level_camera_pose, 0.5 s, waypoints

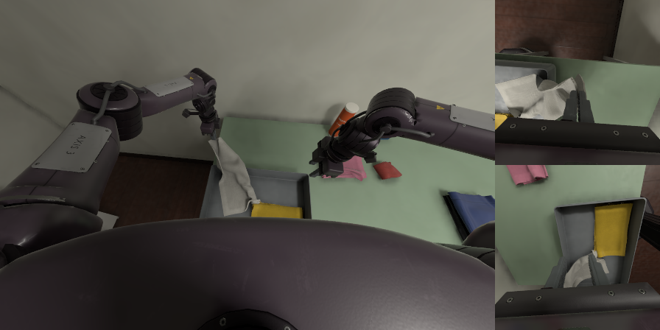R 228 512 256, -13 99 10, -12 9 -99, 36. L -162 634 486, 0 100 -2, 12 3 99, 2. Base. Head 0 62. Camera 847, 0 88 47, 100 0 0
R557628314487599510488509401036 L460658371500600498512503599002 B500500500 E500500

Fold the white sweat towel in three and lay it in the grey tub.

L459658371500600497512503599000
